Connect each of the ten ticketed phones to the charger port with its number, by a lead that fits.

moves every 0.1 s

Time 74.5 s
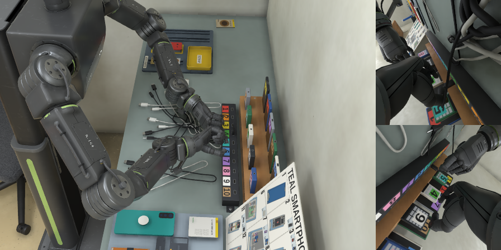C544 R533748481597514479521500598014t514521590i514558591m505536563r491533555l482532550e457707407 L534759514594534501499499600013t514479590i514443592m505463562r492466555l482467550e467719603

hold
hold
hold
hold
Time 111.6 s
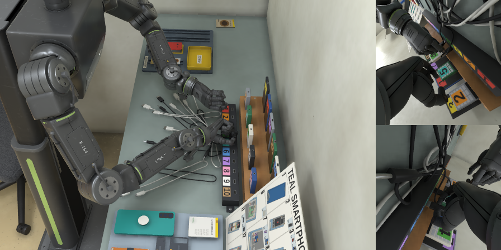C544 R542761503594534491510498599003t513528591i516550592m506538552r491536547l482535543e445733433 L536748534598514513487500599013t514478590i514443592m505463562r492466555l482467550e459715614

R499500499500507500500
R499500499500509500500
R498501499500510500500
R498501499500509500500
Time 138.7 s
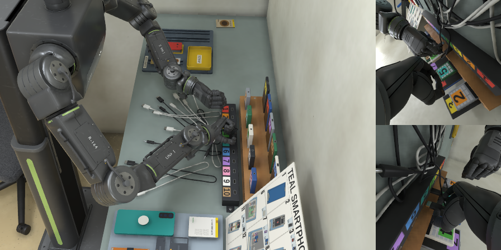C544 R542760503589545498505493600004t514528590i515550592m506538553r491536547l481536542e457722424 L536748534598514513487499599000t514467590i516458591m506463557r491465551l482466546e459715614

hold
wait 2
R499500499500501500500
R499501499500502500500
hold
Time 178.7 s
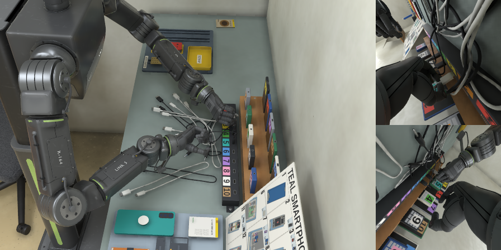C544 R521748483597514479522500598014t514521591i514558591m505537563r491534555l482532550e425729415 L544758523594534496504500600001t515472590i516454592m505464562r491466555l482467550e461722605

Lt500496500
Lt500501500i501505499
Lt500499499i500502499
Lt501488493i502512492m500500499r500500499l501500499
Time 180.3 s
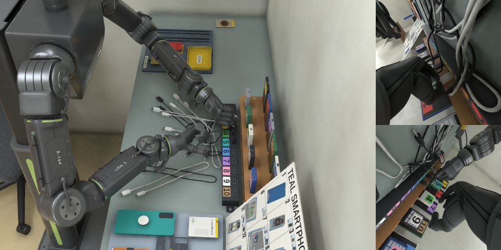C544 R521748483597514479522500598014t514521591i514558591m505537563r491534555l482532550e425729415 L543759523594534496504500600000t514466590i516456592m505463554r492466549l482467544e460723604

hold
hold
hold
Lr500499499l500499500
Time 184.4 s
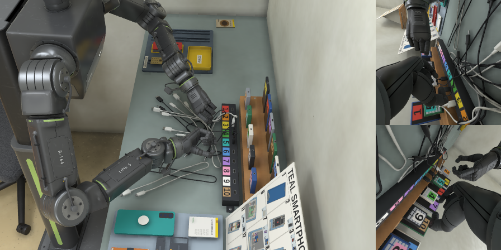C544 R525748480597514479522500598014t514521591i514558591m505537563r491534555l482532550e427728414 L522753517565576500489510599013t514479590i514443591m505463563r492466555l482467550e468713610

L480499490495495524500
L481501490495495524500
L481502491495494524500
L481504491494494524500
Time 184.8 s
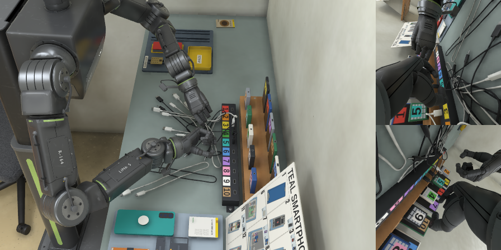C544 R525748480597514479522500598014t514521591i514558591m505537563r491534555l482532550e427728414 L515753514542591498480512597014t514479590i514442592m505463563r492466555l482467550e471713608

L481506491494494524500
L481508490494495524500
L481509491495495524500
L481511491495494524500
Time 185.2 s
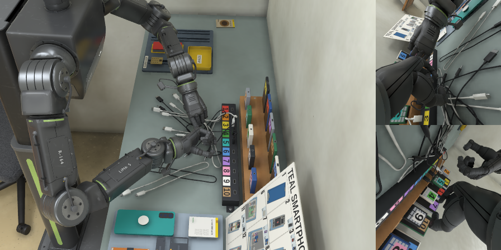C544 R525748480597514479522500598014t514521591i514558591m505537563r491534555l482532550e427728414 L508756510517598493470511595014t514479590i514442592m505463563r492466555l482467550e472714606

L481512491495494524500t500501500
L481514491495494524500
L481515491494495524500
L481517491495494524500
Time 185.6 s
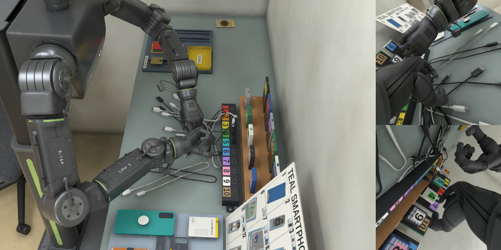C544 R525748480597514479522500598014t514521591i514558591m505537563r491534555l482532550e427728414 L501760507490599488461507592014t514479590i514442592m505463563r492466555l482467550e472716604

L481518491495494523500
L483518492495495521500
L486515494496496517500
L490510496497498511500
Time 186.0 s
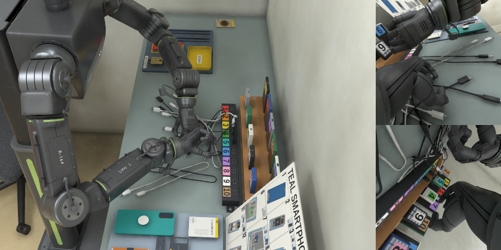C544 R525748480597514479522500598014t514521591i514558591m505537563r491534555l482532550e427728414 L494766504464591480454501589014t514480590i514442592m505463563r492466555l482467550e470719601

hold
hold
hold
hold
L496499501500503499500
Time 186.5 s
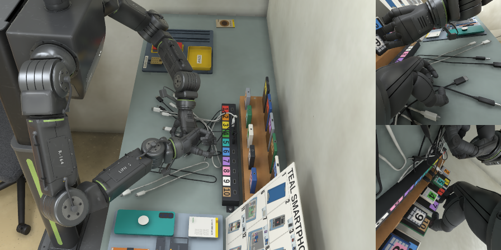C544 R525748480597514479522500598014t514521591i514558591m505537563r491534555l482532550e427728414 L493768503460589479453500588014t514480590i514442592m505463563r492466555l482467550e470720601

L493500502500507499500
L487500502500512498500t500497499i500503499m500500499r500500499l500500499e506494500
L483500503500516498500t500498500i500502500m500500499r499500500l500500501e508494499
L480500503501520498500i500502500l500499500
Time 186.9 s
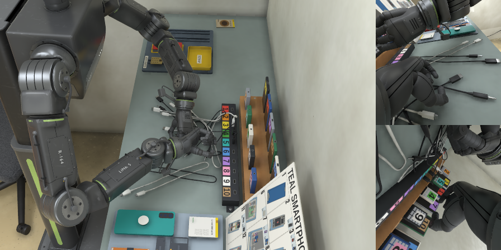C544 R525748480597514479522500598014t514521591i514558591m505537563r491534555l482532550e426728414 L490768504459590483463501593012t514478590i514443591m505463562r492466555l482467550e471718601

L479501504501522497500m500500501r500500501l500500501
L477501504500523497500t500499500i500502500m500500501r501500500l500500499
L477501504500524497500t500497499i501504499m500500498r500500498l500500498
L476500504500524498500t499500500i500501500m499500500r500499500l501500500
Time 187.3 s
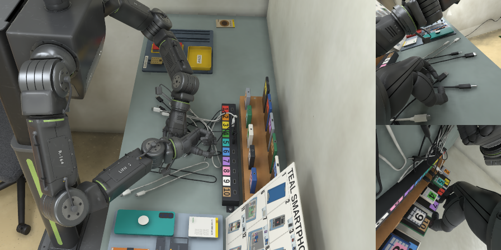C544 R525748480597514479522500598014t514521591i514558591m505537563r491534555l482532550e427728414 L484768505459591492484501599010t514477590i514445591m505463562r492466555l482467550e473717600

L476500504501524498500t500497499i500503499m500500499r500500499l501500500
L478501504501522498500t500499501i500499501m500500501r500500501l500500501
L481503503500519498500t500499500i500502500
L484508503500515498500t500500501i500499501m500500501
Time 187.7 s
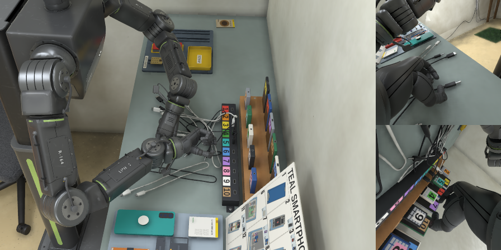C544 R525748480597514479522500598014t514521591i514558591m505537563r491534555l482532550e427728414 L476769507462592505513501599007t514475590i515446591m505464562r492466555l482467550e475717597

L488511502500511498500
L492513502500507499500
L496513501
L498511501
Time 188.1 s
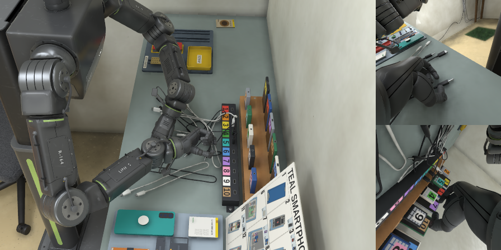C544 R525748480597514479522500598014t514521591i514558591m505537563r491534555l482532550e427728414 L473772507464593508523501597008t514475591i515446592m505464562r492466555l482467550e475719595

L499509500
hold
hold
hold
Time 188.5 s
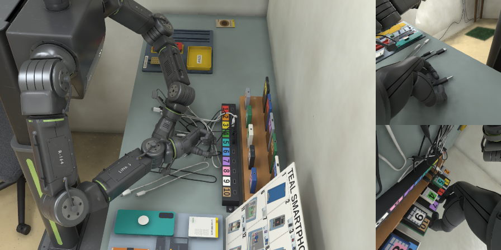C544 R525748480597514479522500598014t514521591i514558591m505537563r491534555l482532550e427728414 L473775508463593508523501597008t515475590i515446592m505464562r492466555l482467550e474719595

L499501500t500496500i500505500
hold
Li500505500
Li501505500
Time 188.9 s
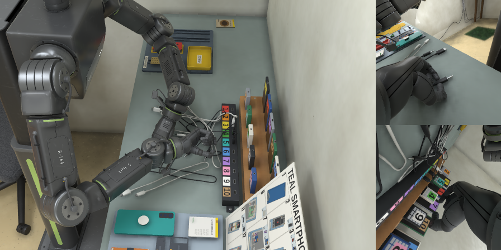C544 R525748480597514479522500598014t514521591i514558591m505537563r491534555l482532550e427728414 L473775507464593508523501597002t515472590i515450592m505464562r492466555l482467550e474719595

Li501505500
Lt499498500i500503500
Lt500500499i500501499
Lt500497498i500503497m500500498r500500498l500500498
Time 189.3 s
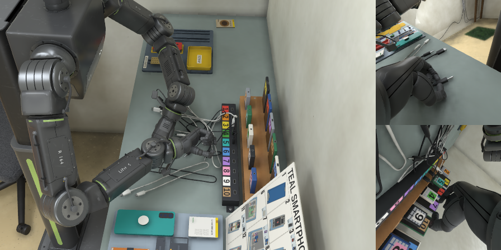C544 R525748480597514479522500598014t514521591i514558591m505537563r491534555l482532550e427728414 L473775507464593508523501597001t515471590i515453592m505464562r492466555l482467550e474719595

Li501504497m500500497l501500498
Lt500496498i501505498r500500497
Lt500497499i500503499m500500497l501499498
Lt500498500i500502500m500500497r500500498l500500498
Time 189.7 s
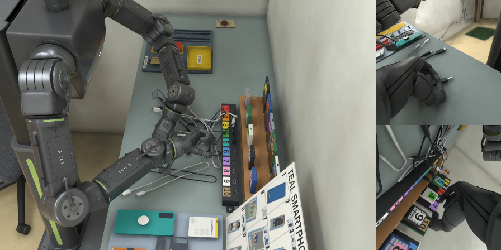C544 R525748480597514479522500598014t514521591i514558591m505537563r491534555l482532550e427728414 L473775507463593508523501597000t515471589i516454591m505463559r492466552l482466547e474720595

Lt500499500i500501500r500500498l500500498
Lr500499498l500500499
Lt500497499i500503499
L499496500t501495498i501504498m500499498r500499498l500499499
L499491500t501494498i501505498m500500498l500499498
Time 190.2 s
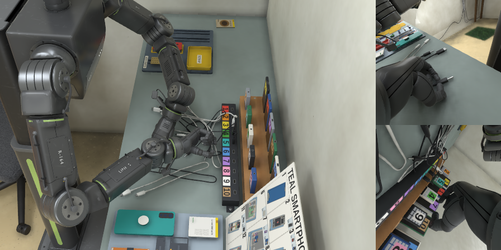C544 R525748480597514479522500598014t514521591i514558591m505537563r491534555l482532550e427728414 L473775507463593508523501597000t515471590i516454591m505463556r492465550l482466546e474719595

L499484499t501495498m500500498r500500498
L499480496500498500500t500498500i500502499m500500498r500499498
L498479488500493500500m500499499r500499499
L498482478500487500500r500499500
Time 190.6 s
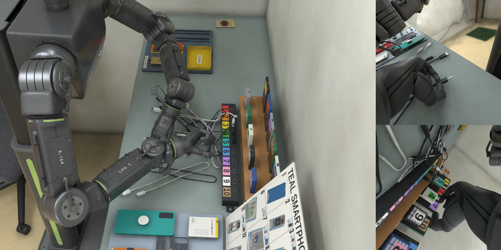C544 R525748480597514479522500598014t514521591i514558591m505537563r491534555l482532550e427728414 L473769506464593508521500598000t515471590i515453592m505463554r492465548l482466544e475718595

L497488468500481500500t500497499i500504499m500500501l500500501
L496494462500478500500
L496503464500479500500t501496498i501504498
L496510469500482500500t501495498i501505497
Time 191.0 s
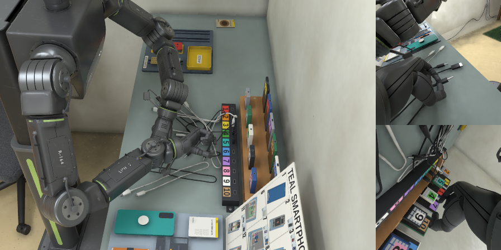C544 R525748480597514479522500598014t514521591i514558591m505537563r491534555l482532550e427728414 L472767496463593501502500600000t515471590i515454592m505463555r492464548l482466545e475721590

L497517480500488500500t501494498m500500499l500500499
L498519489t500494497i501506496r499500499
L499518496t500493497i501507496
L499514499t500495498i501505497r500500499
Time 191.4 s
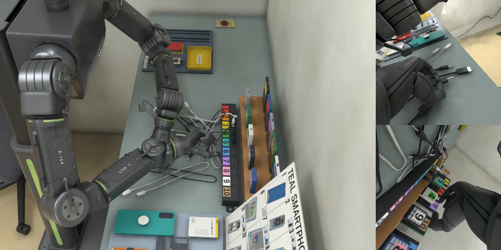C544 R525748480597514479522500598014t514521591i514558591m505537563r491534555l482532550e427728414 L472772489462593496489500599000t515471590i516454592m505463554r492464548l482465544e472725587

L499509500t500498499i500502499r501500500
Lt501501500i500499500r501500501
L499501501t501502500i500499500
Lt501502500i500498500
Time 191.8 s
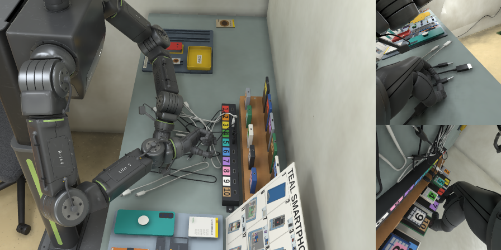C544 R525748480597514479522500598014t514521591i514558591m505537563r491534555l482532550e427728414 L472775489463593496489500599002t515472590i515452592m505463554r492464548l482465544e472726586

Lt500503500i500498500
Lt499505500i499493499m500500502r500500501l500500501
Lt499503500m500500505r500502503l501502502
Li499496500l501501505
